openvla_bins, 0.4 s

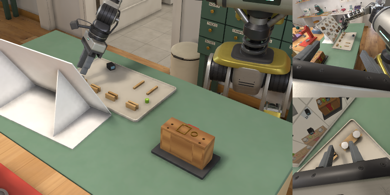R -225 -105 1299, -45 82 35, -36 -53 76, 41. L 418 -247 1009, -94 7 33, 32 -18 93, 110. Base. Camera 734, 0 -82 -57

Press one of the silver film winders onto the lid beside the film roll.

123 129 132 129 129 130 94 128 128 128 128 128 128 255 128 128 128
